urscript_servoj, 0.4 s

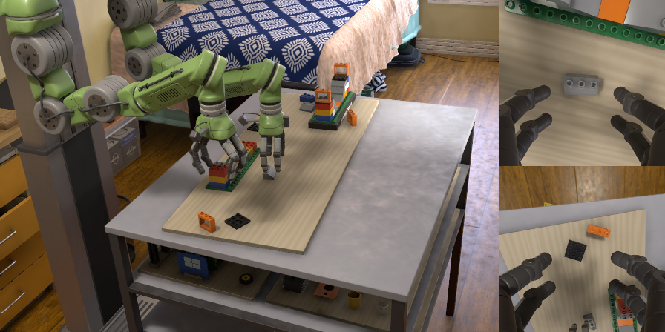R joints -1 4 92 20 114 155 -61, 550 -187 180, 0 0 -100, -100 7 0, 66, tips 19 -41 147, 18 41 147, -18 40 146, -18 -41 146. L joints -12 8 61 40 54 -140 -7, 564 91 65, -1 0 -100, -28 96 0, 70, tips 19 43 146, 18 -43 147, -18 -44 147, -18 44 147. Torso joints 762. Base. Camera 1242 -1357 923, -41 78 -48, 90 43 -7
servoj([-0.0228, 0.0688, 1.6070, 0.3440, 1.9906, 2.7032, -1.0597]) # right
rq_move(122) # right
set_thumb([0.019, -0.041, 0.147]) # right
set_index([0.018, 0.041, 0.147]) # right
set_middle([-0.018, 0.040, 0.146]) # right
set_ring([-0.018, -0.041, 0.146]) # right
servoj([-0.2177, 0.1422, 1.0612, 0.6911, 0.9408, -2.4411, -0.1287]) # left
rq_move(113) # left
set_thumb([0.019, 0.043, 0.146]) # left
set_index([0.018, -0.043, 0.147]) # left
set_middle([-0.018, -0.044, 0.147]) # left
set_ring([-0.018, 0.044, 0.147]) # left
set_torso([0.762])
set_base([0.000, 0.000, 0.0000])

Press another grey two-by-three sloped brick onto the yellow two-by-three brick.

set_index([0.018, 0.040, 0.147]) # right
set_middle([-0.018, 0.041, 0.146]) # right
set_ring([-0.018, -0.040, 0.147]) # right
servoj([-0.2194, 0.1620, 1.0167, 0.7065, 0.9167, -2.4097, -0.1939]) # left
set_ring([-0.018, 0.043, 0.147]) # left
set_base([0.000, 0.000, -0.0002])
